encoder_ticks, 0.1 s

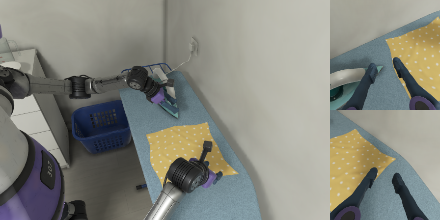R joints 44 18 -30 89 -145 75 6, 664 -142 984, 63 33 -71, 44 -90 -3, 39. L joints 48 27 -39 95 31 -79 -152, 652 192 990, 66 -12 -74, -19 -98 0, 41. Torso joints 267. Camera 383 -503 1667, 23 69 -69, 95 -31 0
2553,2253,1712,3063,395,2897,2120,39,2597,2359,1605,3127,2404,1152,316,41,267

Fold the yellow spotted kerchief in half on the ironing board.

2598,2211,1686,2953,350,2869,2134,32,2636,2297,1577,2998,2394,1222,280,33,267
